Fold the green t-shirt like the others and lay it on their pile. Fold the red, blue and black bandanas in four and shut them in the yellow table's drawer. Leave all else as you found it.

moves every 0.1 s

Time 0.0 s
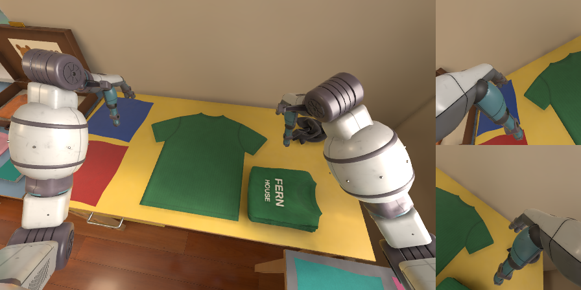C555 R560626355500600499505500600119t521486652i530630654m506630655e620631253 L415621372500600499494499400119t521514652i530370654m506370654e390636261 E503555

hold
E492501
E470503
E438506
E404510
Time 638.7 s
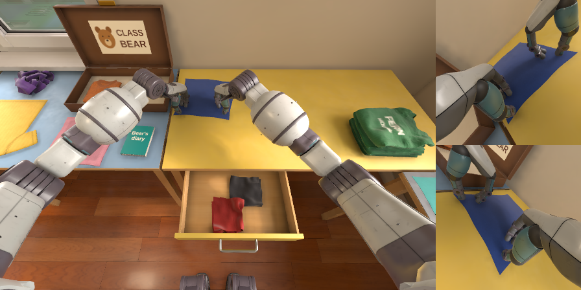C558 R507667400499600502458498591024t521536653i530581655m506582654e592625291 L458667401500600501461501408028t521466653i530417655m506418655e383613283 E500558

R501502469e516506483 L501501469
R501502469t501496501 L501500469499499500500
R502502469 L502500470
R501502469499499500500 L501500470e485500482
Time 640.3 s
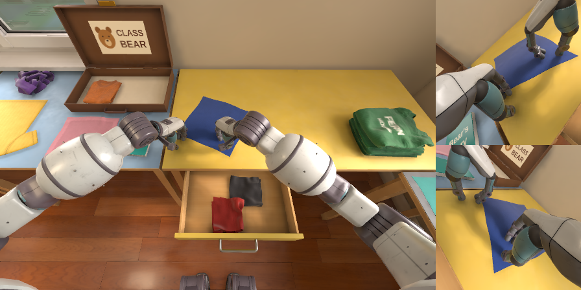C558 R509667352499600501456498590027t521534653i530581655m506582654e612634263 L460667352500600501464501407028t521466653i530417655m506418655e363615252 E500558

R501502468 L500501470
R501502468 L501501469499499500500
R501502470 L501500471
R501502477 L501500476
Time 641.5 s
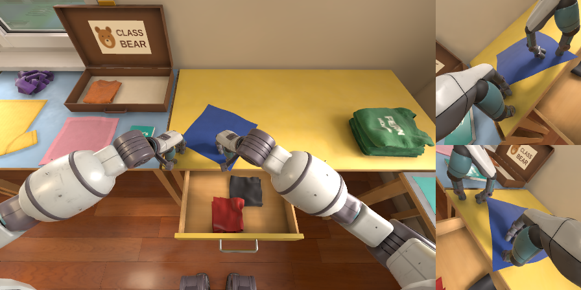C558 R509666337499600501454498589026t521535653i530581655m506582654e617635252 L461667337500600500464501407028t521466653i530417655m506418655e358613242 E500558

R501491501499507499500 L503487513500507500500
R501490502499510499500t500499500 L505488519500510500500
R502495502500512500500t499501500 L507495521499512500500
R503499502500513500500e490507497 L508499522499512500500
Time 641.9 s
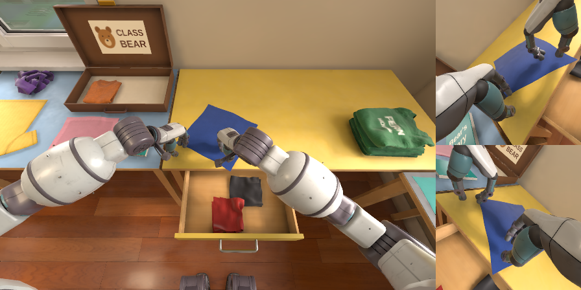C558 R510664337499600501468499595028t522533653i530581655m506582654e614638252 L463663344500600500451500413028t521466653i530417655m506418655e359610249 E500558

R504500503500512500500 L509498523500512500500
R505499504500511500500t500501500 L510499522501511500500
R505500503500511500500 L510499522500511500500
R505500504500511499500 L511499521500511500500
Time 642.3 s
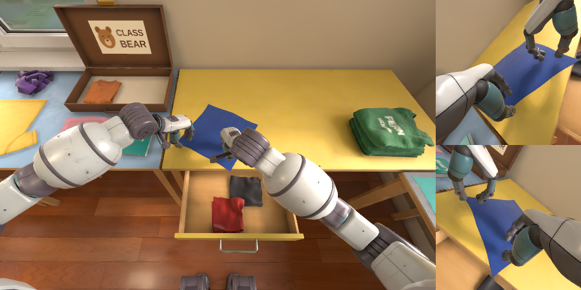C558 R512663339499600501484499599027t521534653i530581655m506582654e610640251 L467663353500600500438500422028t521466653i530417655m506418655e362610258 E500558

R505500503500511499500 L511500521500512500500
R505501503500513499500 L511501521500513499500
R505501503500514500500 L511500520500513499500
R503504503500513500500 L509505517500512500500e509496520
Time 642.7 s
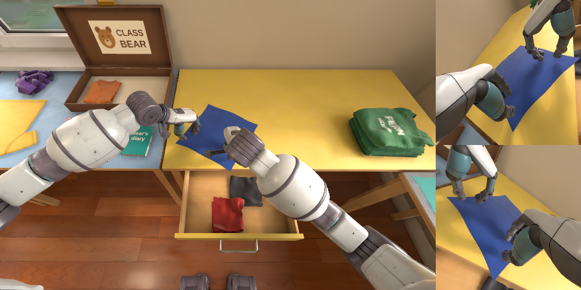C558 R514664340500600500502500600026t521535653i530581655m506582654e604643249 L471663361500600500425500434028t521466653i530417655m506418655e366609267 E500558

R503508502501510500500 L507511514500510500500
R501509501501506499500 L504513509500507500500
R501508500500504499500 L501511504
hold
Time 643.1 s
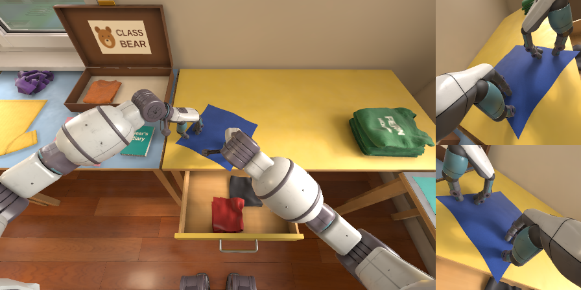C558 R515667341500600501510499599026t521535653i530581655m506582654e601645248 L473667365500600500420500441028t521466653i530418655m506418655e369609272 E500558

L500503500
L500503500
hold
hold
R499502498500496500500 L497503493500497500500
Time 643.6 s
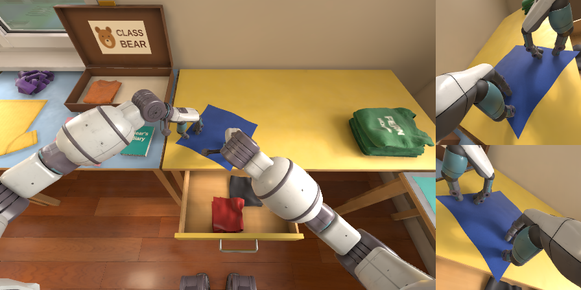C558 R515667341500600501510499599025t521536653i530581655m506582654e601646248 L473667365500600500420500440028t521466653i530418655m506418655e369609272 E500558

R498502496500493500500t500499500 L494503487500494500500
R498502495500492500500 L492503482500492500500
R498502494500492500500t500497501 L491502481500492500500i500501500
R498502495500492500500e514493500 L492503481500492500500
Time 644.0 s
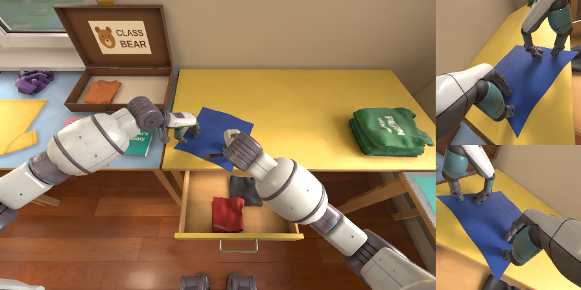C558 R514667339500600501500499600024t521537653i530581655m506582654e604644247 L470667358500600500426500432027t521465653i530418655m506418655e366609266 E500558

R498502495500492500500t500496501e514493500 L492503482500492500500
R498502495500492500500 L493503482500492500500t501502501
R497502494500491500500t500496501 L493503482500492500500t501503501
R497502495500491500500 L493503482499492500500
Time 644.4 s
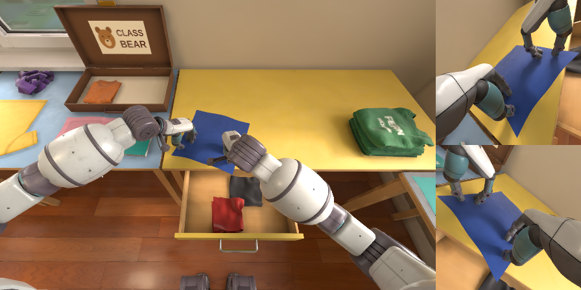C558 R513667337500600501488499599026t521535653i530581655m506582654e608642248 L467667351500600501434500425026t521464653i530418655m506418655e362610259 E500558

R497502495500492500500t500496501 L492503482499492500500t501504501
R497502496500492501500 L493503481500492500500t501505501
R497502495500492501500 L493503481500491500500
R497502495500491500500 L493503481500491500500t502505501
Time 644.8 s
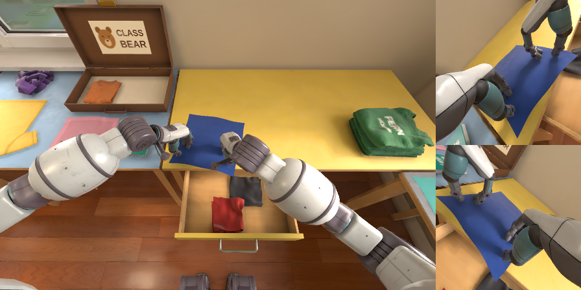C558 R512667335500600501478499597026t521535653i530581655m506582654e612640248 L465667344500600500443500418027t521465653i530418655m506418655e360610252 E500558

R496503495500491500500 L493503482500492500500
R496503496500492500500 L494503482500492500500t501505501
R496502495500492500500t501496500 L494503482500492500500
R496502495500492500500 L495503481500491500500t500505500
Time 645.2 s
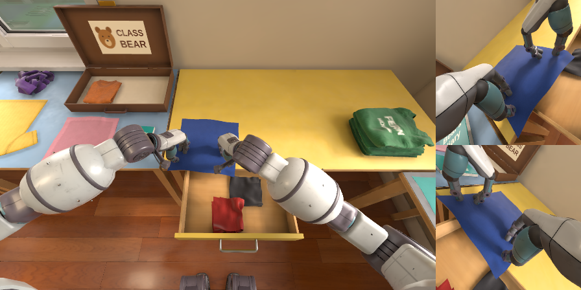C558 R510667333500600501467500594027t521534653i530581655m506582654e614638249 L462667337500600500452500412027t522466653i530418655m506418655e357611246 E500558

R495502495500492501500t502497500 L495503481500492500500
R496502496500493501500 L495503485500493500500e496499488
R497502497500495500500 L496503490
L498503495500498501500i500499500
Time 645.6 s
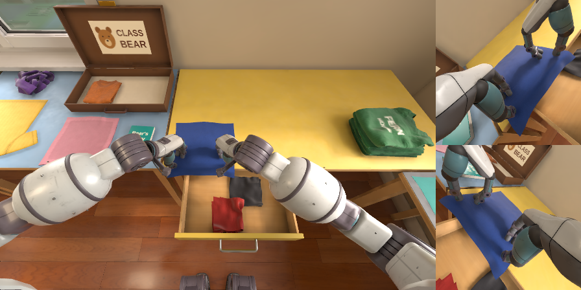C558 R509667332500600501459500591028t521533653i530581655m506582654e616636250 L461667332500600500459500409029t522468653i530418655m506418655e356611241 E500558

Rt501499501 Lt500502501
Rt501502500i500497499m500499500 L500503499500499500500i500501500m500501500
Rt501508498i500494498m500497499 Lt500496499i500504499m500502499
Rt500501500i500501500m500499500 Lt500491498i500507499m500504499
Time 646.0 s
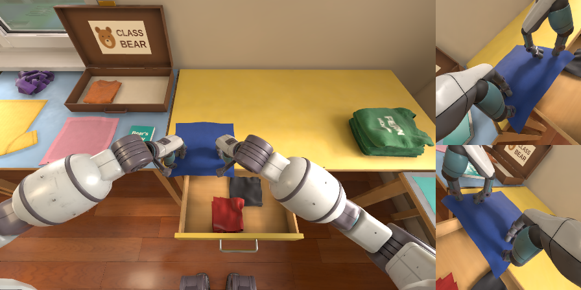C558 R509667332500600500459500591021t522537652i530577653m506580654e616636250 L461667332500600500460500408026t522466653i530421654m506419654e356611241 E500558

Ri500503501m500501501 Lt500491498i500506499
Lt500494499i500503499
Rt500497501m500501500 Lt500499500i500501500
Lt500502501i500499501
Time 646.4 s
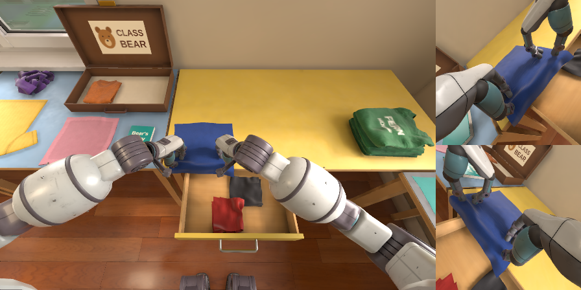C558 R509667332500600500459500591024t522536653i530581655m506581655e617636250 L461667332500600500460500408016t522459651i530425653m506422654e356611240 E500558

Rt499497501 Lt500503501i500498501
Rt499496501
Ri500501500 Lt500503501
hold
Lt500504501m500500501
Rt500496501
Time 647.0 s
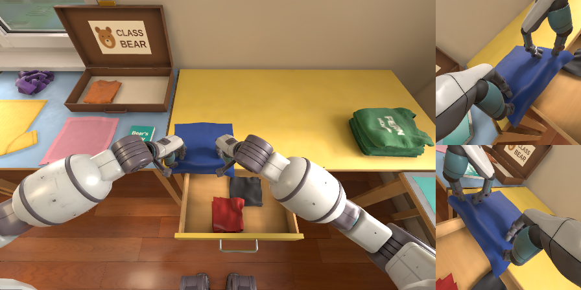C558 R509667332500600500459500591025t521536653i530582655m506581654e616636250 L461667332500600500460500408017t522460652i530424654m506422654e356611240 E500558

R500495498503496502500 L499494498503503499500
R501484496507491504500t499496501 L497482495507508497500
R501480495508491504500t500499500 L497478494508509496500
R501488496t500502499 L499487495t500503501i500495501m500496500
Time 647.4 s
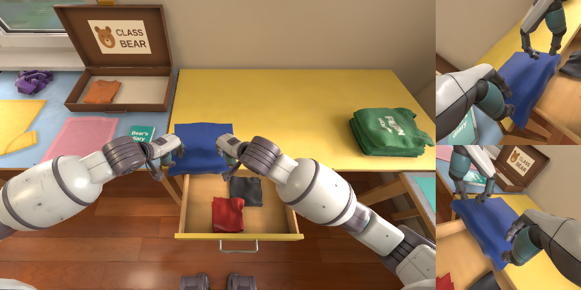C558 R509662331496600507452492587029t521532654i530582655m506581654e622634248 L460662331503600507453508412021t522464653i530423654m506422655e351605237 E500558

L500497499
Li500496500
hold
R500500500
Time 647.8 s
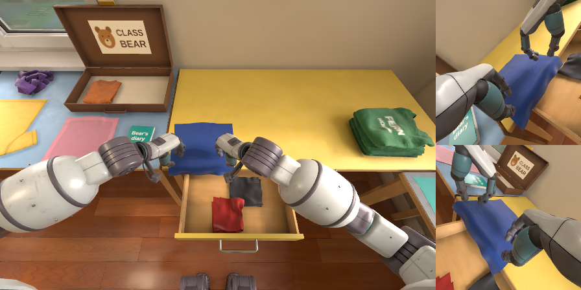C558 R509661331496600508451491587026t521535653i530582655m506581654e622633247 L460661331504600508452509413028t522466654i530418654m506418655e351604237 E500558

L500500499
R500499499
hold
hold
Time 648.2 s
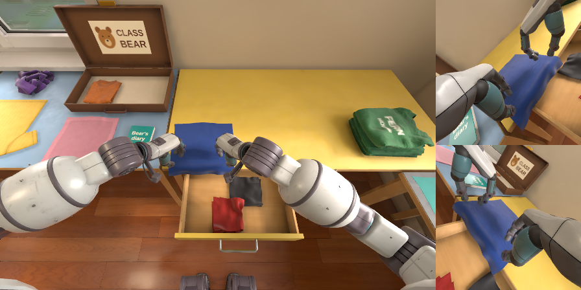C558 R509661331496600508451491587026t521535653i530582655m506581654e622633248 L460661331504600508452509413028t522466654i530418654m506418655e351604237 E500558

hold
L500500499
R500500498501499501500t500498500i500502500m500503500 L499500498502501499500t500501500i500499500m500499500
R503498493506496504500t500494500i500506500m500506500e517492485 L495498494507503496500t500505500i500495500m500495500
